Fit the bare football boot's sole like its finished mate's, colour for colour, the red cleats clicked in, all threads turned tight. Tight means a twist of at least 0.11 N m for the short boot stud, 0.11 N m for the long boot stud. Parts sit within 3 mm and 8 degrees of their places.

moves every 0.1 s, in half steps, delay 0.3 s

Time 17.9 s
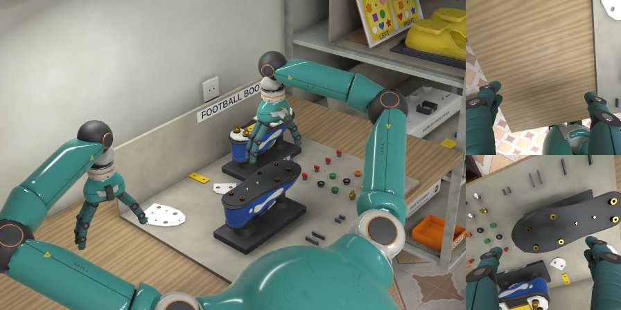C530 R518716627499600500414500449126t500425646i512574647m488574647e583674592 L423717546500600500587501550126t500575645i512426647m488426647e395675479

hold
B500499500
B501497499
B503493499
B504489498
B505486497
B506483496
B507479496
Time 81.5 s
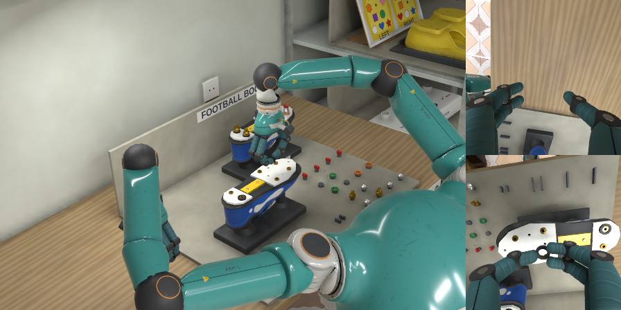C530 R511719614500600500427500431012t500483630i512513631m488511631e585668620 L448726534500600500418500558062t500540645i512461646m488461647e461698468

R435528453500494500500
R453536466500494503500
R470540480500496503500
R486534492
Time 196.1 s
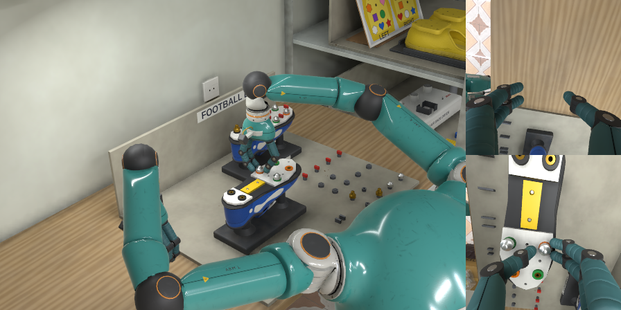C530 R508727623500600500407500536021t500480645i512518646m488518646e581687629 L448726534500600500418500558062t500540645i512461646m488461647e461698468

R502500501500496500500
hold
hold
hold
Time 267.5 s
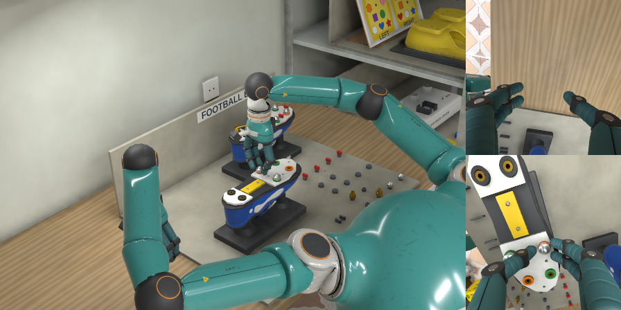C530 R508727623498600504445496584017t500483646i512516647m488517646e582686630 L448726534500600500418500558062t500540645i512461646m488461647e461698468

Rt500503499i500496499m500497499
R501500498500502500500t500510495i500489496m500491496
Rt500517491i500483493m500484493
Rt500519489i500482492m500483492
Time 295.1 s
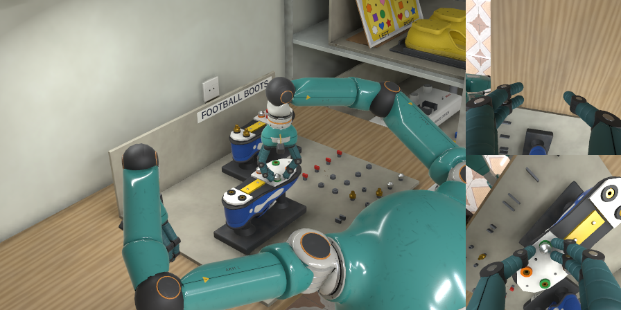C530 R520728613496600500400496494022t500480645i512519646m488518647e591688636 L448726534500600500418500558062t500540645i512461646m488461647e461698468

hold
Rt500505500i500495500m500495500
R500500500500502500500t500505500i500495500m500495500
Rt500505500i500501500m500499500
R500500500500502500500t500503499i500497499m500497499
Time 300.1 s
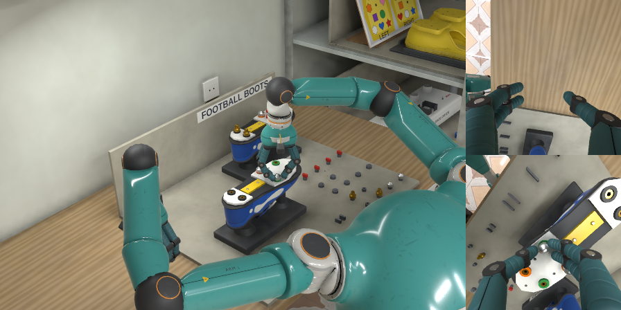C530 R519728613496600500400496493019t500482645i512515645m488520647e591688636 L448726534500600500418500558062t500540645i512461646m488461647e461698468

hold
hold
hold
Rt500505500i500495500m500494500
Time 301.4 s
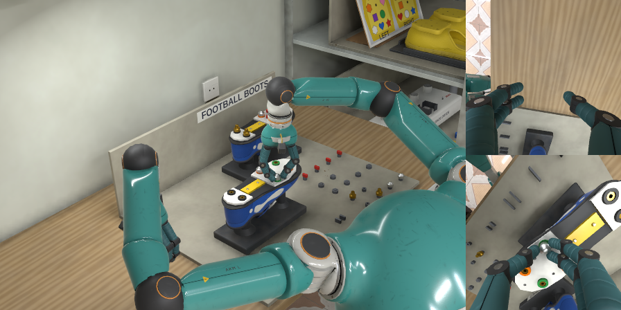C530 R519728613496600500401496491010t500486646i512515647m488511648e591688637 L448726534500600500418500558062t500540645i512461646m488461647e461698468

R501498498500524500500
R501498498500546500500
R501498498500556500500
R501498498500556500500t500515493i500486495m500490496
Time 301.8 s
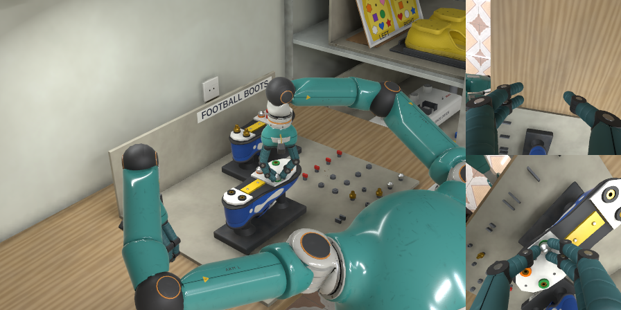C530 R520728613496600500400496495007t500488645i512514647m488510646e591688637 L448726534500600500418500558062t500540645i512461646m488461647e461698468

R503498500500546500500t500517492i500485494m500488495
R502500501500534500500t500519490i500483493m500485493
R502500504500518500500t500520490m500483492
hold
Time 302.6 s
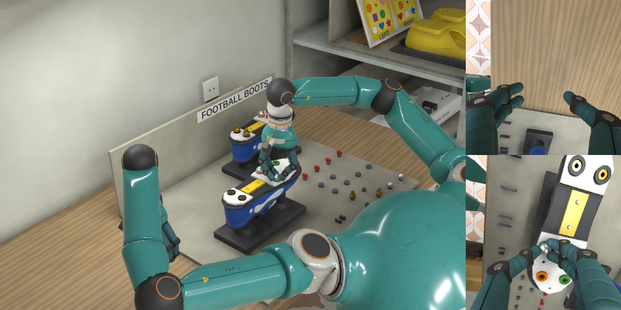C530 R520728613496600501410496544007t500488645i512512647m488512647e591686636 L448726534500600500418500558062t500540645i512461646m488461647e461698468

R507498508503538500500m500479491
R507498508501520498500
Rt500518491i500487494m500478490
hold
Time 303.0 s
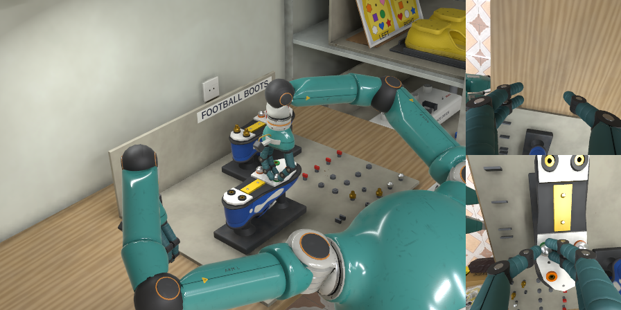C530 R519728612496600503429495570007t500489645i512510647m488515647e592684635 L448726534501600500418500558062t500540645i512461646m488461647e461698468

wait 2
R508500509502500497500t500512494i500492496m500485494
R510500510502496497500t500503499i500498499m500496499
R510500510501490498500t500499500i500501500m500501500
R510500510501478498500t500498500i500503500m500502500
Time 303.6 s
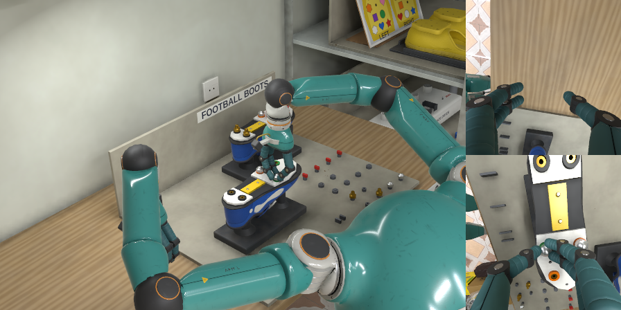C530 R519727612496600503433496574007t500489645i512510646m488515647e591683635 L448726534501600500418500558062t500540645i512461646m488461647e461698468

R507500510501448498500t500497500i500504500m500503500
R505500514502420497500t500495500i500507500m500504500
R502500511501408498500t500495500i500507500m500503499e501512506
R499502504501410498500i500505499m500500499
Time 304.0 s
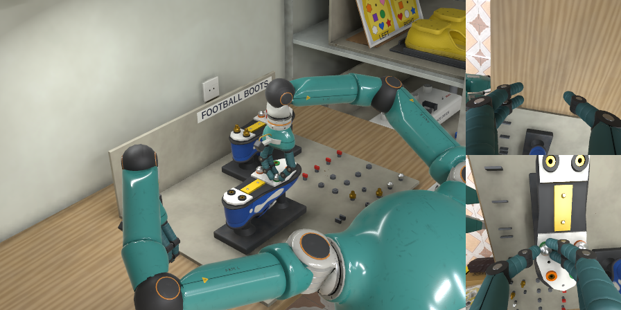C530 R520727612496600502419495558012t500486645i512513647m488518648e592685635 L448726534501600500418500558062t500540645i512461646m488461647e461698468

R500500500500434500500
R500502497500462500500i500500499
R500502500i500499501
R500500500500496500500i500499501m500499500
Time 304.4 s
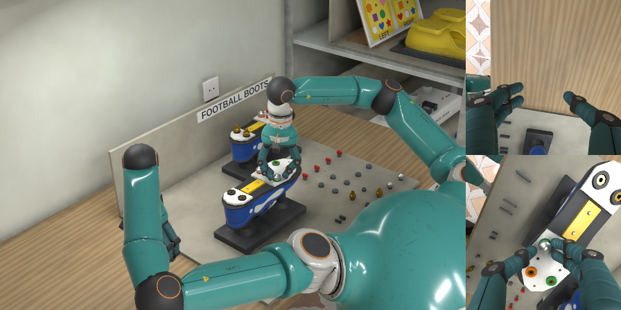C530 R520727614495600500400495505021t500481645i512519646m488520647e592687636 L448726534500600500418500558062t500540645i512461646m488461647e461698468

hold
Ri500499500
hold
hold
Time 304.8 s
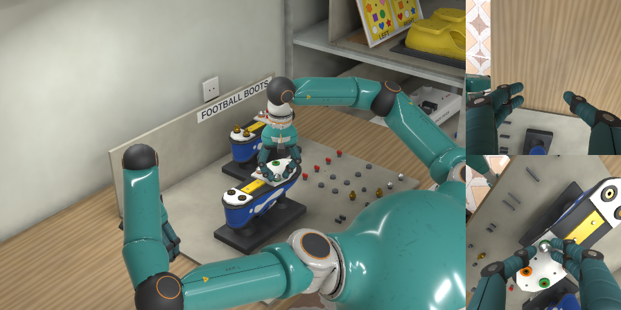C530 R520727613495600500400495494020t500481645i512519647m488519647e591688637 L448726534500600500418500558062t500540645i512461646m488461647e461698468

Rt500504501i500494500m500494500
R499500502500502500500
Rt500504501i500494500m500494500
Rt500506500i500500499m500494500
Rt500504499m500494499
R500500500500502500500t500501499i500500499m500494499
R500500500m500494499
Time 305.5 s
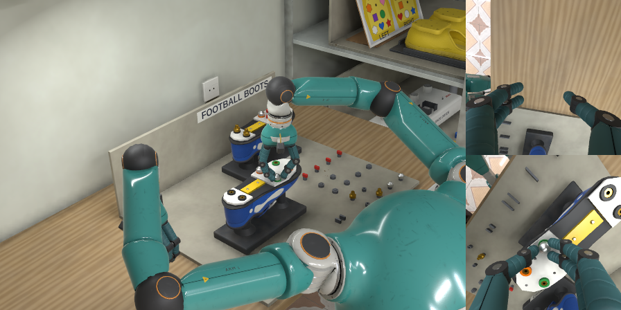C530 R519727614495600500400495495011t500485646i512515647m488512647e591688637 L448726534500600500418500558062t500540645i512461646m488461647e461698468

R500500500500502500500t500502500m500497500
Rt500510496i500494498m500494497
R501500498500506500500t500518492i500488495m500489494
R501500498500526500500t500523488i500483493m500484491
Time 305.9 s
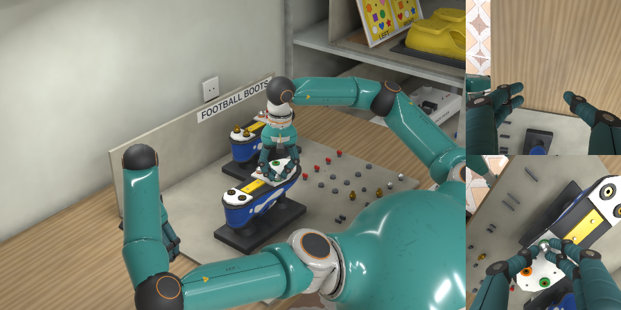C530 R519727614495600500400495496010t500485646i512516647m488509647e591688637 L448726534500600500418500558062t500540645i512461646m488461647e461698468

R501500498500546500500t500516493i500488496m500489495
R500498497500556500500
R500498497500556500500i500487495m500494498
R500500497500546500500t500517492i500485494m500493497
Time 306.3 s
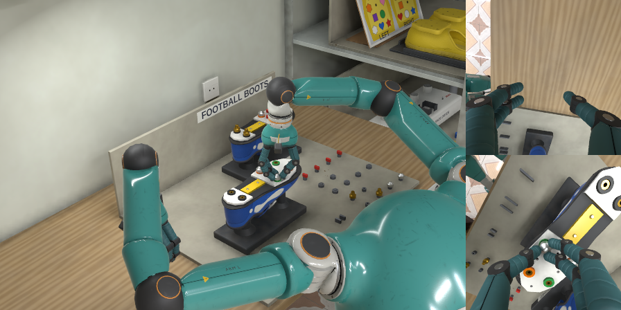C530 R520728614495600500401495509005t500488645i512515646m488507646e592688637 L448726534500600500418500558062t500540645i512461646m488461647e461698468

R498500499500532500500t500519490i500484493m500491496
R500498500500518500500t500520490i500483493m500490495
hold
hold
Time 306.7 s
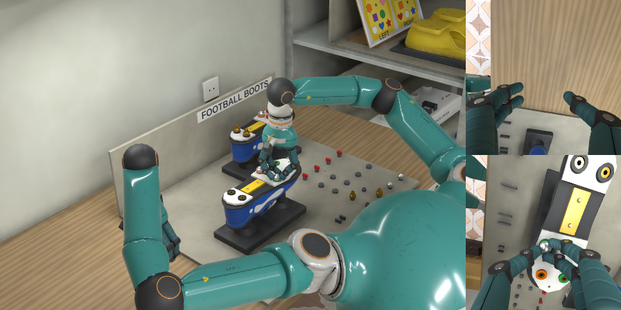C530 R520728613496600502411496546004t500489645i512515646m488505645e592686636 L448726534500600500418500558062t500540645i512461646m488461647e461698468

R498498499500532500500i500484494m500492497e499488494
R498498499500560500500i500482492m500500501
R498500499500556500500t500519490i500483493m500501502
R498502503502538501500i500480491m500501500
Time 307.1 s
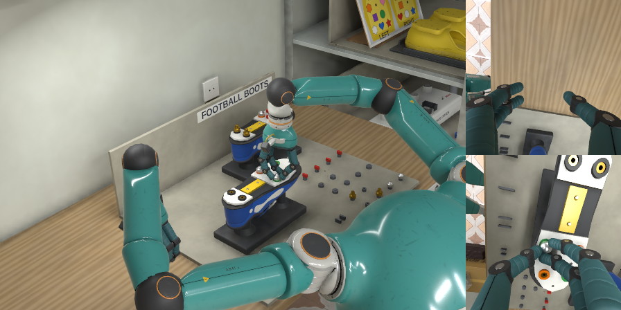C530 R520727613497600502417496556000t500490645i512516647m488499642e592685635 L448726534500600500418500558062t500540645i512461646m488461647e461698468

R499504504500518500500t500512494i500484493m500501500
R499506504500506500500t500507496i500487495m500504501
Rt500503499i500491497m500507503
Rt500499500i500493498m500509504
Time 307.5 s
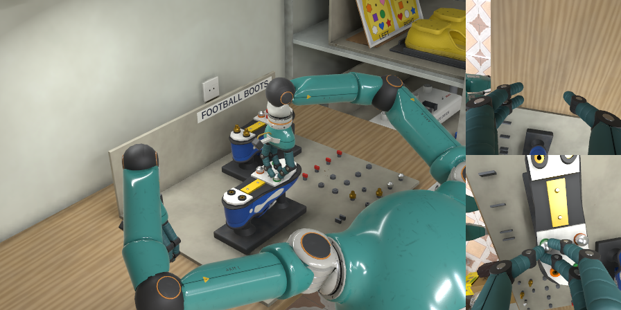C530 R520727612497600503437496577000t500493643i512514646m488501643e592683635 L448726534500600500418500558062t500540645i512461646m488461647e461698468

hold
Rt500501499
Ri500496498m500505502
R500506503501498498500t500501500i500499500m500502501
R500506503501494498500t500499500i500501500m500501500
R500506503500488497500t500498500i500503500m500502500
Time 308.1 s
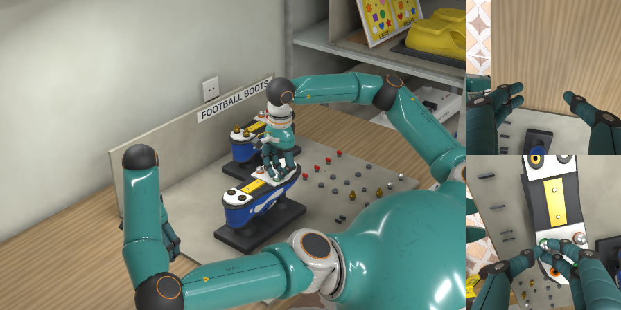C530 R520727613497600503437495578000t500490644i512514646m488502644e592683635 L448726534500600500418500558062t500540645i512461646m488461647e461698468

R500506503498474499500t500497500i500504500m500504500
R499506504500444500500t500496500i500505500m500506500
R498506506500414500500t500493501i500507501m500515502e500514507
R498504503500402497500t500492502m500518504
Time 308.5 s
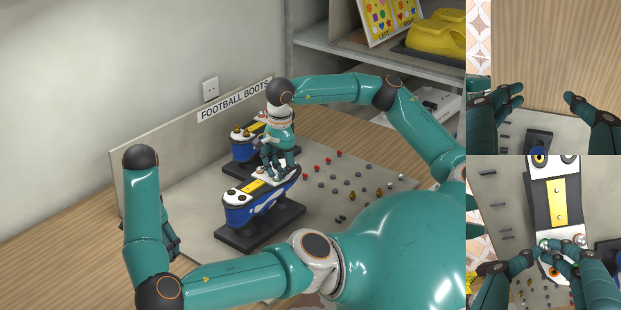C530 R520727613497600503432496574003t500489644i512515646m488502643e592683635 L448726534500600500418500558062t500540645i512461646m488461647e461698468

R497502500500404497500t500495502i500501501m500518504
R499500502500432500500t500498501i500497501m500507502
R502500501500462500500i500497500m500500501
R500500500500484500500m500497500
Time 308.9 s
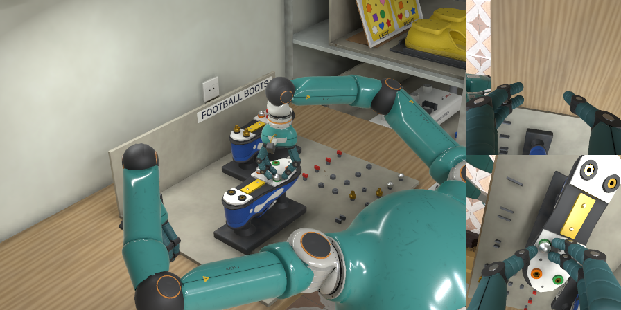C530 R520728613496600501402496520021t500481645i512522646m488517646e591686636 L448726534500600500418500558062t500540645i512461646m488461647e461698468

R498500499
hold
hold
Rt500505500i500496500m500495500
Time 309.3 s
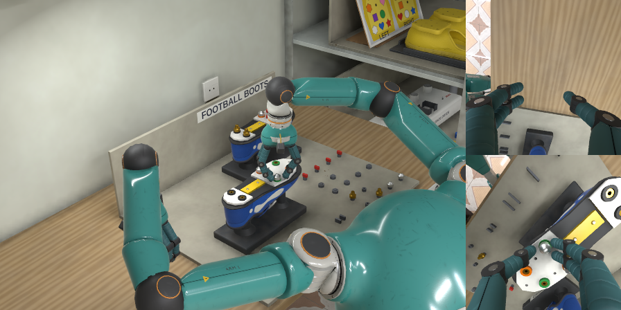C530 R519728613496600500400496494022t500480646i512519647m488519647e591688637 L448726534500600500418500558062t500540645i512461646m488461647e461698468

Rt500506500i500495500m500494500
Rt500506500i500495500m500494500
R500500500500502500500t500506500i500495500m500494500
Rt500501500i500499500m500494500
R500500500500502500500t500500499m500494499
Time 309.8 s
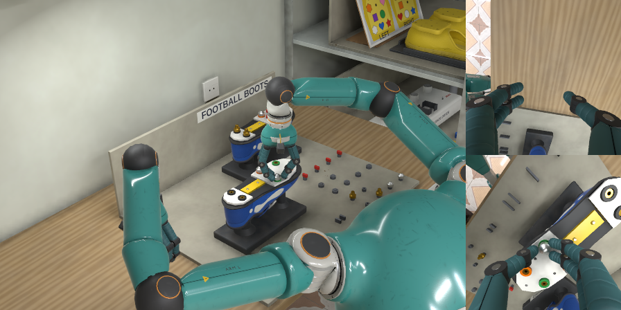C530 R519728613496600500400496494013t500485646i512515647m488514647e591688637 L448726534500600500418500558062t500540645i512461646m488461647e461698468

Rt500510496i500493497m500494497
R501500498500502500500t500518492i500487495m500490495
Ri500487495m500490495
R498498499500504500500m500489495
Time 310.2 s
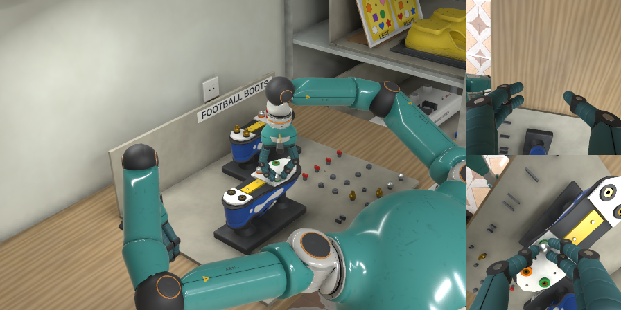C530 R519727613496600500400496496010t500486646i512515647m488511647e591688636 L448726534500600500418500558062t500540645i512461646m488461647e461698468

R498498499500524500500i500487495
R500498497500546500500
R501498498502558501500t500517492i500486494m500489495
R501498498502558501500t500520490i500484493m500487494e505486496
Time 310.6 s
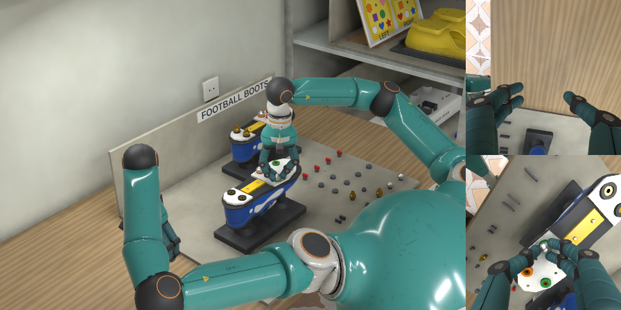C530 R520728613496600500400496504007t500488645i512514647m488510646e591688636 L448726534500600500418500558062t500540645i512461646m488461647e461698468

R500498500500546500500t500521489i500483493m500485493
R500498503500534500500m500484493
R500500503500518500500m500483492
hold
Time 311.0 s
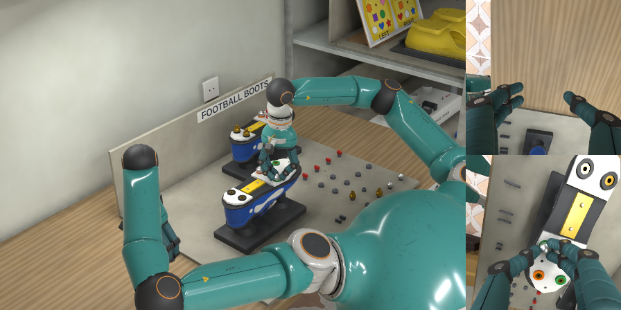C530 R520728613496600502409496541007t500488645i512513646m488511647e591686636 L448726534500600500418500558062t500540645i512461646m488461647e461698468

R502500504
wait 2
Rt500511496i500492497m500491497
R502500504501498498500t500499500i500499500m500499500
R500500503501490498500t500498500i500502500m500501500
R499500502500486500500t500497500i500503500m500502500
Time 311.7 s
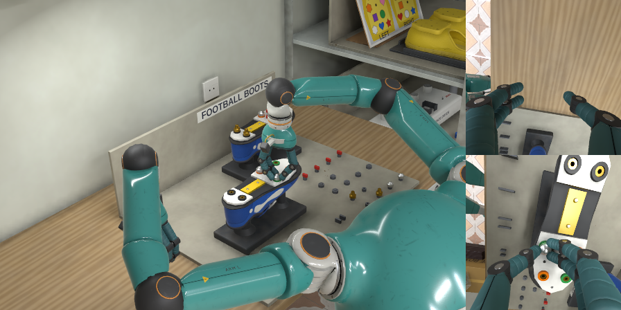C530 R520727613496600502412496548007t500488645i512513647m488512647e591685636 L448726534500600500418500558062t500540645i512461646m488461647e461698468

R498502499500486500500t500497499i500504499m500504499
R498500499500490500500t500493500i500508500m500509500
R498500499500494500500t500492500i500506500m500508500
Rt500495500m500505500
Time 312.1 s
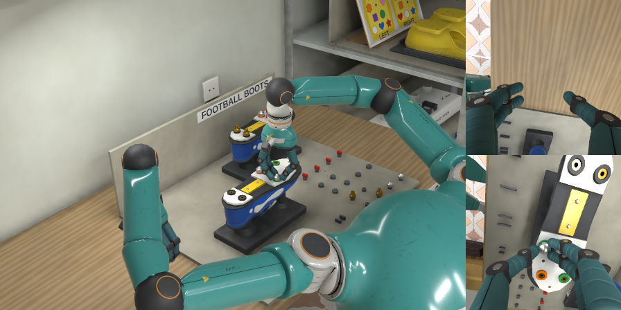C530 R519727613496600501409496541013t500484646i512515647m488514647e591686636 L448726534500600500418500558062t500540645i512461646m488461647e461698468

hold
hold
R501484498
R506468502
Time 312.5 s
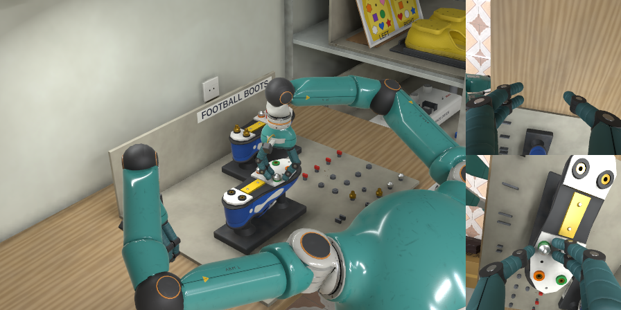C530 R519727613496600501408496538027t500477646i512522647m488522647e591686636 L448726534500600500418500558062t500540645i512461646m488461647e461698468

R529466512500504500500
R553476523500508500500e549484518
R577494534498512499500e575492530
R594510542500514497500
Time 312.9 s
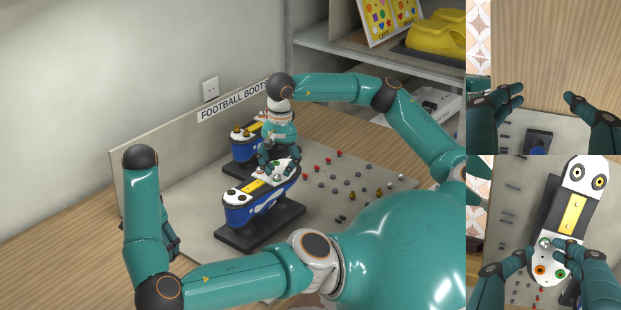C530 R522722614496600501408496539027t500477645i512522647m488522647e593684636 L448726534501600500418500558062t500540645i512461646m488461647e461698468

R599520545500514497500
R600526544498516499500
R600532544498516499500
R596534543500514497500e603520513
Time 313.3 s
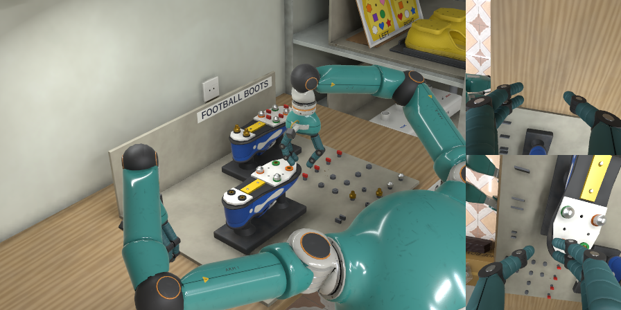C530 R541723622497600502412496548027t500477645i512522647m488522647e612684643 L448726534501600500418500558062t500540645i512461646m488461647e461698468

R594536542500514497500e603516503
R596538543500516497500e604518496
R596542543497516498500e604522489
R592544540498514499500
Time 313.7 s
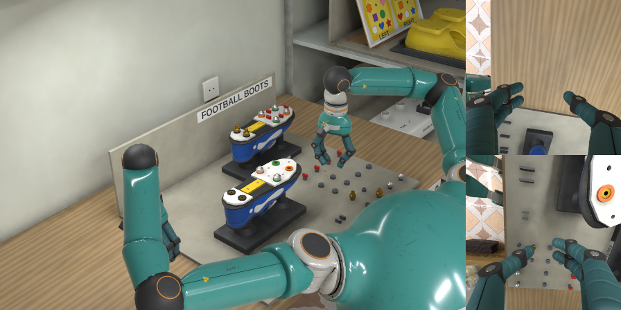C530 R562731632497600501418497557027t500477645i512522647m488522647e635689646 L448726534501600500418500558062t500540645i512461646m488461647e461698468

R592548540500514497500
R591548539500516497500
R583550536500516497500
R573550530500514497500
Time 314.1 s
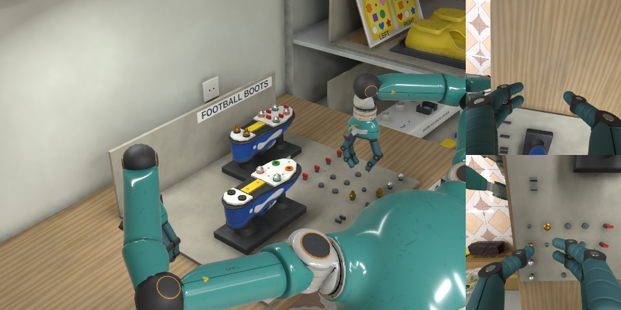C530 R583740641499600501425499566027t500477645i512522647m488522647e658694642 L448726534501600500418500558062t500540645i512461646m488461647e461698468

R556546525498512499500
R541540519500508500500
R524532511501506498500
R511522506
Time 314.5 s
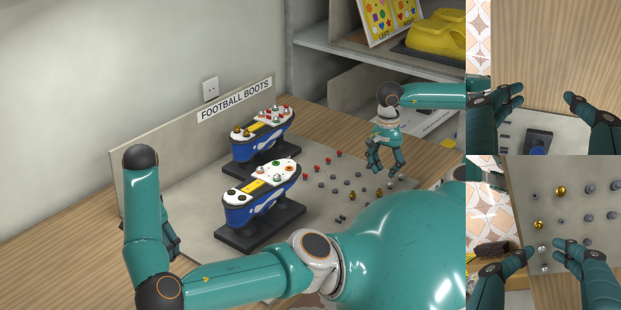C530 R597750647500600500432500573027t500477645i512522647m488522647e670697637 L448726534501600500418500558062t500540645i512461646m488461647e461698468

R503512502500500500500
hold
hold
hold
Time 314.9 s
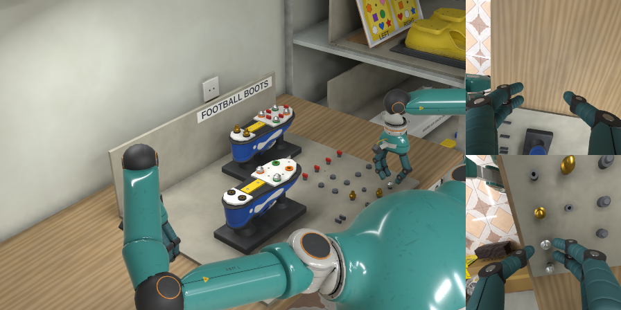C530 R602756649500600500435500576027t500477645i512522647m488522647e675698634 L448726534500600500418500558062t500540645i512461646m488461647e461698468

hold
R499514502
R499526502
R499524502
R500514500
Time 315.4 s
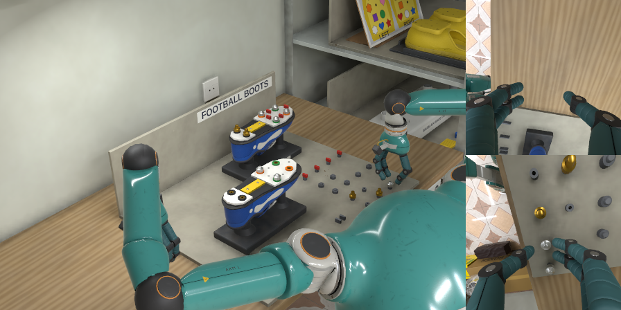C530 R602757650500600500435500576027t500477645i512522647m488522647e675698634 L448726534500600500418500558062t500540645i512461646m488461647e461698468

R500508500
hold
hold
R500500500
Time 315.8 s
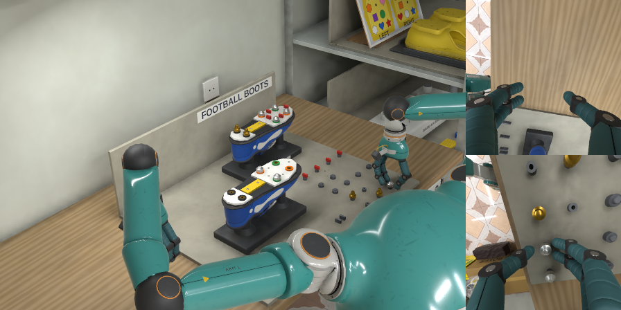C530 R602761650500600500435500576027t500477645i512522647m488522647e675699634 L448726534500600500418500558062t500540645i512461646m488461647e461698468

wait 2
Rt500505500i500495500m500495500
hold
Rt500505500i500495500m500494500
Rt500505500i500495500m500494500
Rt500505500i500495500m500494500
Rt500505500i500495500m500494500
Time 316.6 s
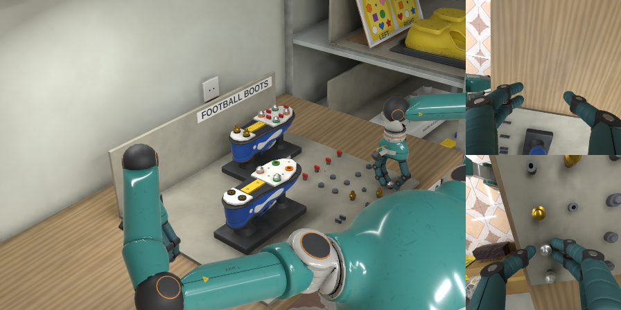C530 R602761650500600500435500576021t500481645i512519647m488519647e675699634 L448726534500600500418500558062t500540645i512461646m488461647e461698468

Rt500501500i500495500m500499500
Rt500501500i500499500m500497499
Rt500505497i500497498m500494497
Rt500510496i500494497m500491496
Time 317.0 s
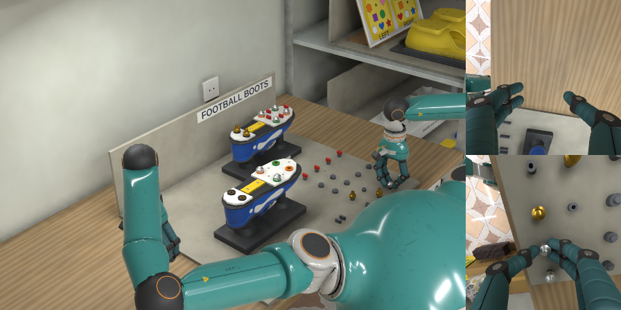C530 R602761650500600500435500576011t500486646i512513647m488514648e675699634 L448726534500600500418500558062t500540645i512461646m488461647e461698468

Rt500509496m500492497
Rt500508497i500495498
hold
hold
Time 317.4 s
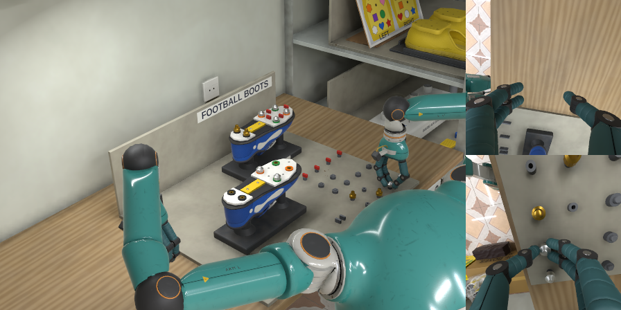C530 R602761650500600500435500576009t500486645i512512646m488513647e675699634 L448726534500600500418500558062t500540645i512461646m488461647e461698468

R500496500
R500490500
R498478499
R492464497500498500500
R473452492500492500500e476484512
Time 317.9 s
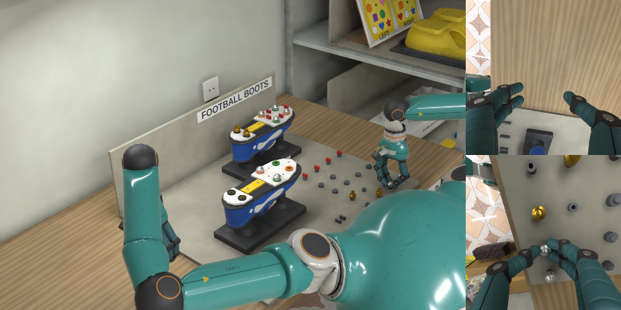C530 R602761650500600500435500576009t500487645i512512646m488513647e675699634 L448726534500600500418500558062t500540645i512461646m488461647e461698468

R448444486500486500500e455486526
R429442481500480500500e434490537
R417444474500474500500e418490541
R409444474500470500500e408486538
